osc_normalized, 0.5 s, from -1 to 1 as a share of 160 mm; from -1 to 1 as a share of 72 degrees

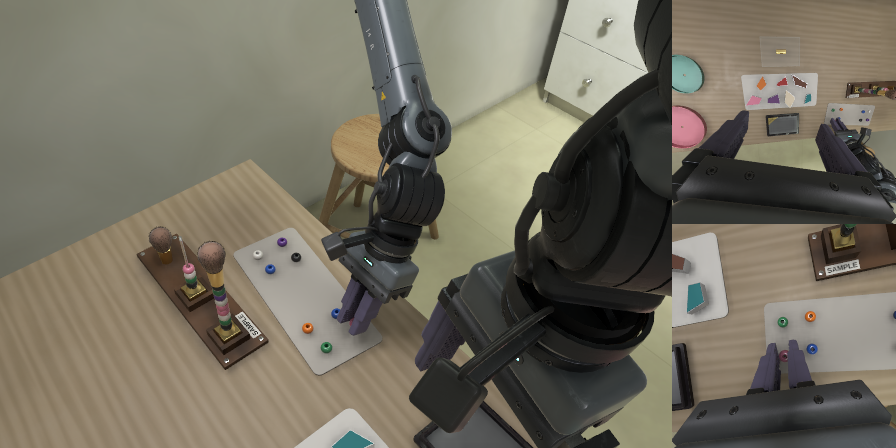R 299 -210 40, 39 -14 -91, -35 -94 0, 16. L 536 14 375, 4 -17 -98, -53 -84 12, 94. Base. Camera 753 34 759, -60 -36 -71, -52 86 0

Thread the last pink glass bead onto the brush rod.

[0.065, -0.554, 0.309, 0.000, 0.000, 0.000, 0.73, 0.000, 0.000, 0.000, 0.000, 0.000, 0.000, -1.00, 0.000, 0.000, 0.000]
